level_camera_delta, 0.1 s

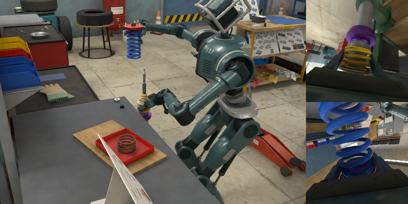R -105 442 1811, -14 2 -99, 99 1 -14, 85. L -37 841 1682, -61 59 53, -65 0 -76, 77. Base. Camera 1602, 1 43 90, 100 -2 0

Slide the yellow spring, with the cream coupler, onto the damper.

R502495499499500500486 L501504499500500500492 B500500500
